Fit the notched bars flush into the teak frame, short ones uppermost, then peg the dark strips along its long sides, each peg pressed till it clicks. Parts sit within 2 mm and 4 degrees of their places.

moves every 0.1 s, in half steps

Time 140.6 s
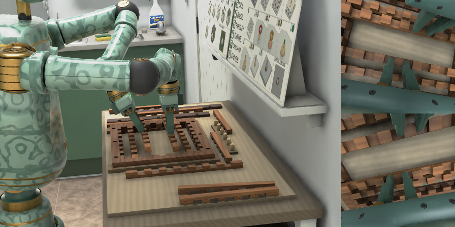C515 R489627672500600502487498599020e475566599 L468627678544590503510498401020e457541738

R501502498503500499500 L500502500
R501504498 L501504498
R501508498 L501508498
R498508499 L500510500
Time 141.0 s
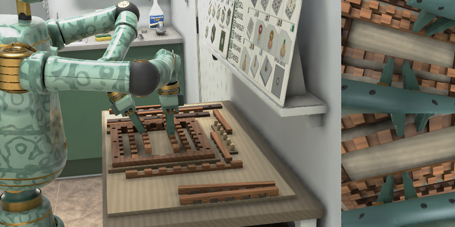C515 R490628672501600504487497599020e475567598 L469628678544590503510498401020e457542738

R499508497 L499508504
R499506496 L498506506
R499506496498500499500 L499506504
R499508497496500499500 L499508502502500501500
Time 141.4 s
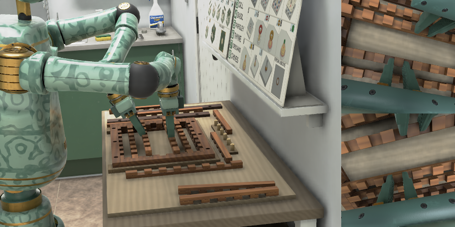C515 R490629671501600503487497599020e475567598 L469629679544590503510498401020e457544738

R500512500496500499500 L498512499
R499514502 L498514499502500501500
R499514502498500499500 L500516500
R498512499 L500514500
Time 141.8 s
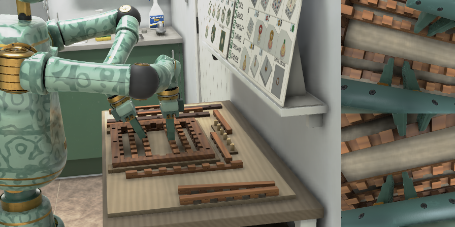C515 R490632671501600501487499599020e474569600 L469632679544590504510500401020e458546737

R498508499 L498508499
L498502499502500501500
hold
hold
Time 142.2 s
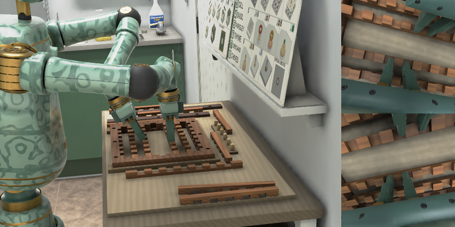C515 R490633671502600501487499599020e474569600 L469633678544590504511500401020e458546736

R500502500500500500510 L500500500500500500510
R500502500500500500509 L500500500500500500507
hold
R498498499
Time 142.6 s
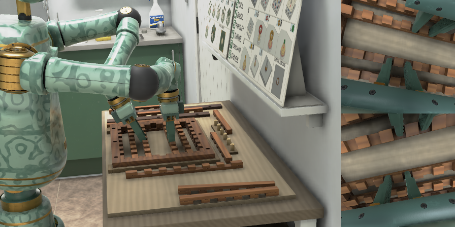C515 R490633671502600501487499599029e474570600 L469634678544590504511500401027e458547736

R498496499
R498488499 L498490499
R498480499 L499478502
R501470492500506500500 L506468506501504503500
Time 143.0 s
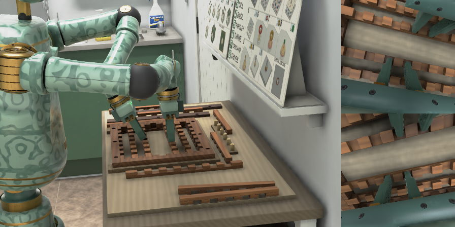C515 R490631671502600501487499599029e475568599 L469632679544590505511500401027e458545737

R500466481500516500500 L516466514504512508500
R502474463499532502500 L535472527506522515500
R503484446499544502500 L552480539510530520500
R503492436502552501500 L564488547513538525500
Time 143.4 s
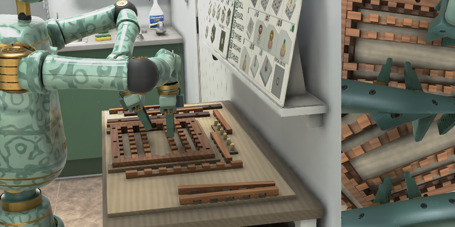C515 R490626664501600500508499600029e475563592 L476626684535594503496505400027e455542747

R503494434502554501500 L567494550516542527500
R504498432499556502500 L571496553519544525500
R503498434499554502500 L571498553521544524500
R503500434499554502500 L572500556524546523500
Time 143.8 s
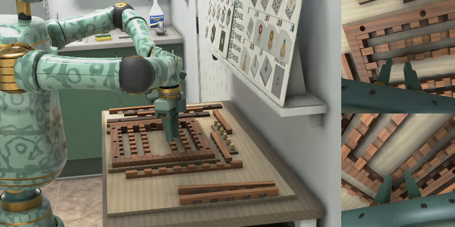C515 R491625650501600501547499588029e472560579 L490625696518598507465513407027e453545753

R503500434499554502500 L571500553525546521500
R503500434500554500500 L570500555526546517500
R504500432500554500500 L570500555528544516500
R503498434499554502500 L571500553530544512500
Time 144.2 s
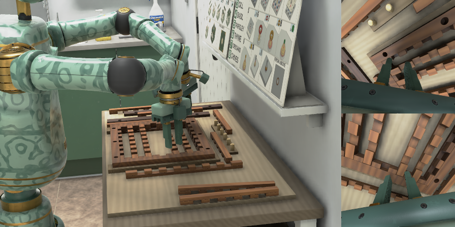C515 R493626636501600501577499564029e467558568 L505626707507598521435521427027e456549747

R504498432499556502500 L572500554532546511500
R503502434500554500500 L571500553533546507500
R502506437500552500500 L571498553532544505500
R502510446500544500500 L571500553534544501500
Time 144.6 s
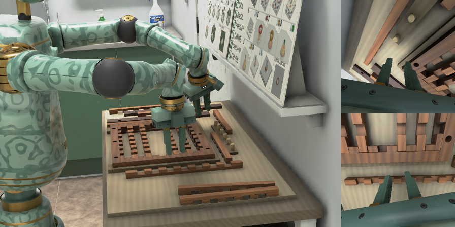C515 R494626622501600501596499528029e461557557 L520626719509591539414527457027e459555738

R501514458500532500500 L567502550532542500500
R499520477499518502500e491502489 L557504543528536499500
R499520491499508502500 L544508532520528496500
R500512500 L526512517512518496500
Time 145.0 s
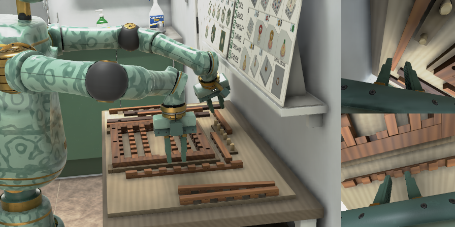C515 R494630616500600501599500512029e459557554 L532627728520583552406531485027e460561733

L513514506508510496500
L504510499503504497500
R498498499
hold
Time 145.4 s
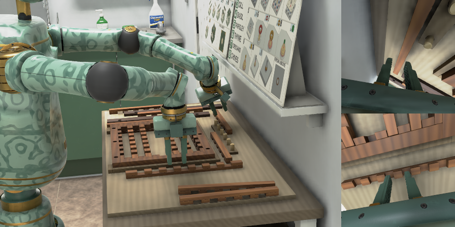C515 R494631616500600501599500512029e459558554 L534629729523581553406533490027e460563732

hold
R498504499
R498510499498500499500
R498514499
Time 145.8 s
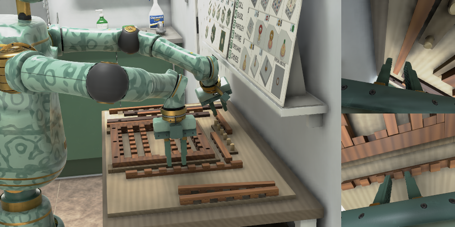C515 R494632616500600500599500512029e459558554 L534629729523581553406533490027e460563732

R499516502
R500518500
R500516500501500498471
hold
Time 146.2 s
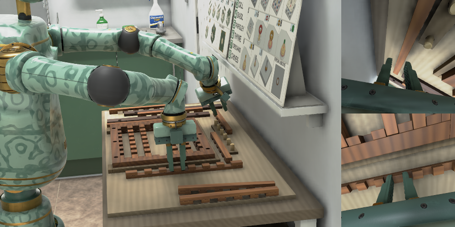C515 R494636616501600500599499512020e460560555 L534629729523581553406534490027e460563732

R498500499500500500500
hold
hold
R497490501
R497478501
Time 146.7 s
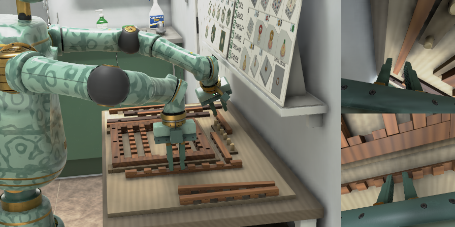C515 R494634616501600500599499512020e460560555 L534629729523581553406533490027e460563732

R498460506500496500500
R496450511500490500500
R492452529500476500500
R488460549500460500500
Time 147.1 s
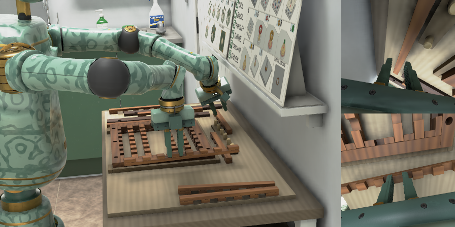C515 R493625620501600500597499524020e460556556 L534629729523581553406534490027e460563732

R485474563498450499500
R481484568501446498500
R481492568501444498500
R481496568501444498500
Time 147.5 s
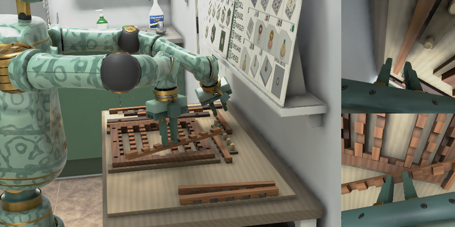C515 R489622634501600500580499560020e466555564 L534629729523581553406534490027e460563732

R483498568500444500500
R483498568502444501500
R481498568503444499500
R482498566503444499500
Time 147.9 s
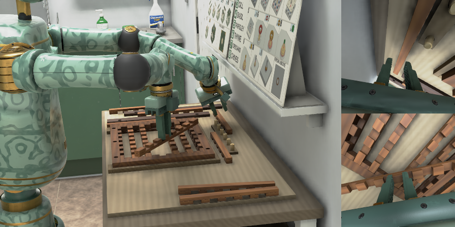C515 R485622648501600501549498587020e471557575 L534629729523581553406533490027e460563732

R482498566501444498500
R481500568501444498500
R483502568503446499500
R484502566502448501500
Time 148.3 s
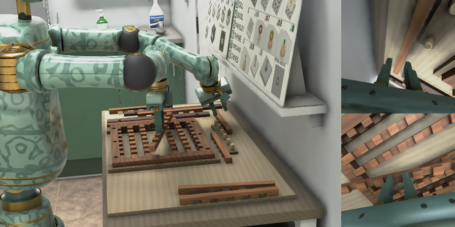C515 R482623663501600502510497599020e474560587 L534629729523581553406534490027e460563732

R485508556500454500500
R487512544501464498500
R492516525503478499500
R495518509 L498498499
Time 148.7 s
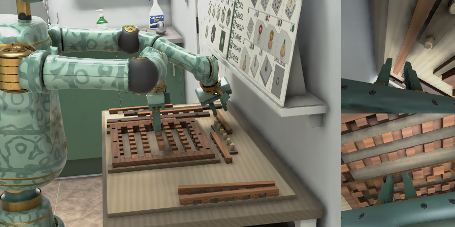C515 R480625670501600503487497599020e475564596 L534629729523581553406534490027e460563732

R498512499500498500500
R498504499
hold
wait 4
R501500498
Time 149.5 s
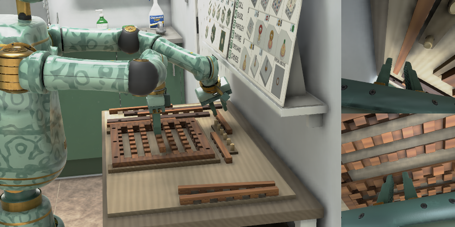C515 R480627670501600503487497599020e475565596 L533629729523581553406534490027e460562732

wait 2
R498498499
hold
R498500499 L498502499
R497504501503500499500 L498506499502500501500
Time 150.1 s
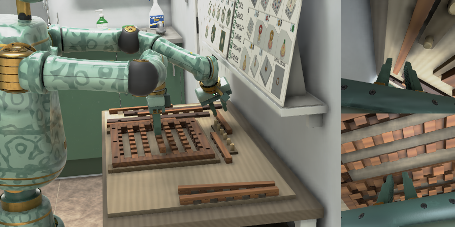C515 R480627670501600503487497599020e475566596 L533630729523581553406533490027e460563732

R497508501 L497512501
R500510500 L499520502
R499510497 L499524502
R499508496 L500522500
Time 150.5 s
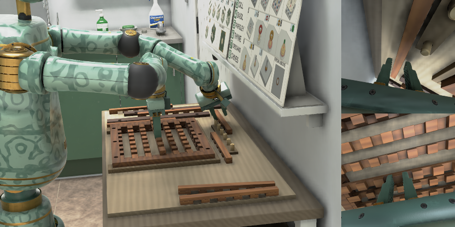C515 R480629670501600504487496599020e474567595 L533634730523581554406533490027e460565731

R499506496498500499500 L498514499
R499506497
R498508499496500499500
R500512500
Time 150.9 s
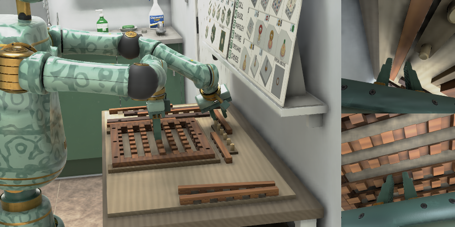C515 R480631670502600502487498599020e474568596 L533635730523581554406533490027e459567730

R499514502498500499500
R497514501
R498510499
hold
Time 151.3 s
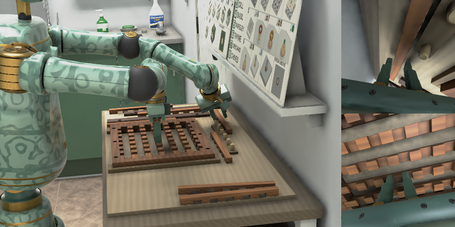C515 R480633670502600501487499599020e474570597 L533635729523581554406533490027e460567730

L500500500
hold
hold
R500502500500500500510 L498498499500500500473
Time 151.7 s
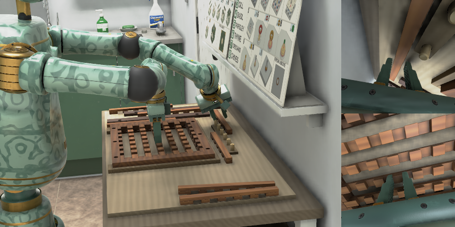C515 R480633670502600501487499599020e474570597 L533636729523581554406533490023e459567730

R500502500500500500509
hold
L502502501
R500494500 L502496501
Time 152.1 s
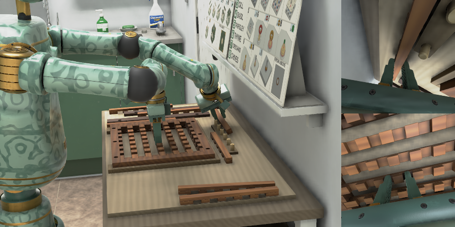C515 R480634670502600501487499599029e474570597 L533635729523581554406533490017e460567730

R500484500 L500488500
R504470499499504502500 L500472500
R510458497501512504500 L498456499
R524458491502526511495 L491450497499508502500e499456527
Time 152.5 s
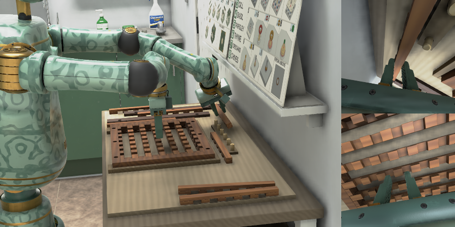C515 R481627669499600502493498600028e475566596 L533629729523581554406533491017e460564732

R541470486503538516500 L476456490499520504500
R552482484504548520500 L461466485499532508500
R554490483507552522500 L448476480499544510500
R554496483510552520500 L439484475500550513500
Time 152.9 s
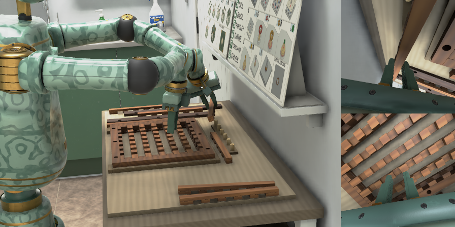C515 R492624666486599508528496596024e475564594 L525623726532583546405528515017e457554744

R554498483511552518500 L436492472500552513500
R555500481511552518500 L438498473502552513500
R555500481513552517500 L439500473502552513500
R554500483516550516500 L439500473504552512500
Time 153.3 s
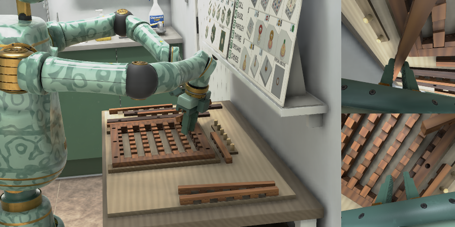C515 R504624663478595524562495578024e474566591 L512622720539586533415519550017e452550756

R554500483516552514500e494508479 L438498473504552512500
R554500483520552511500e494508475 L438498473507554511500
R555498481520552509500 L439500473507554511500
R555500481520550509500 L439502473508552509500
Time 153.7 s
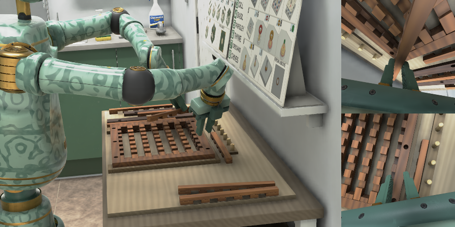C515 R516624659483588544587493548024e473568586 L499622714543588521440511579017e448550763

R554504483521552507500 L439500473508552507500
R549506485520548505500 L439500473509550505500
R543514485516542501500 L439502473511550506500
R531518489513530500500 L444506477511548506500
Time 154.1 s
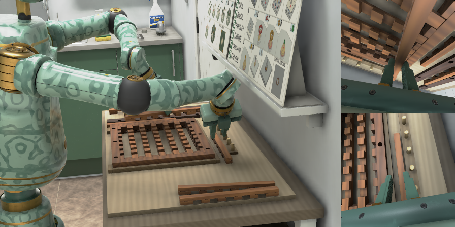C515 R526626656496581559598492517024e471573581 L487622708546588511472503596017e445550768

R515522494 L456510481508540503500
R504516499503504499500 L468514487504526501500
L483518494502512501500
L494514498
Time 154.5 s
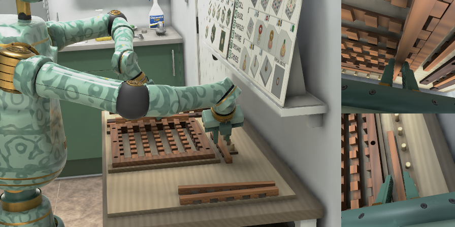C515 R528629656499580560599492513024e470576580 L482626706546589506489499599017e444552770

hold
L498500499500500500500
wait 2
R497504501499500504500 L503506499506500500500
R497508501499502508500 L505514497513500500500
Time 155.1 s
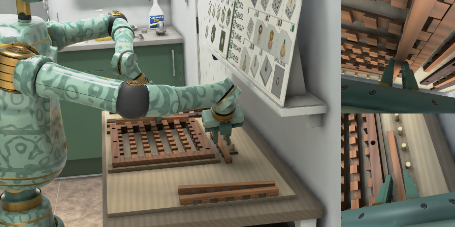C515 R527629656498580560599493513024e470576580 L482626706546588507489498599017e445553768

R500514500499502510500 L504516499
R500514500499500510500 L502514501
R497512501 L502510501
R497510501499500502500 L504506501
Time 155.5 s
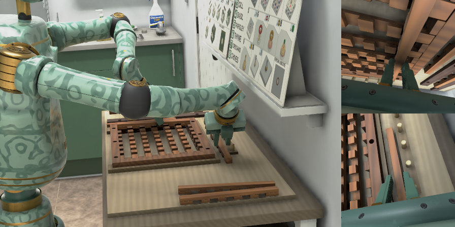C515 R528632656493580560599499512024e471577584 L483630706546588511489494599017e447555766

R498508499 L503504499501500498500
L500506500501500496500
L498510499500500494500
R500498500 L497512501
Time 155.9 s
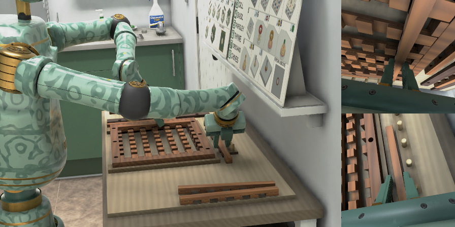C515 R527633656493580559599499512024e471577584 L483631705548587511489494599017e447556765

L498512499501500498500
L498510499
hold
hold
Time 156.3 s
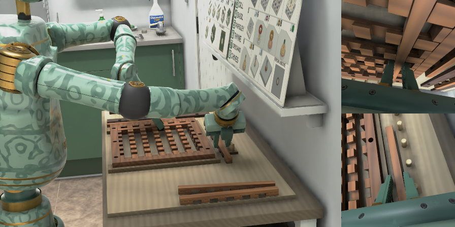C515 R527633656493580559599499512024e471577584 L483633705550586511489494599017e447558765

hold
R500500500500500500476 L499504502499500502510
L499502502499500502509
hold
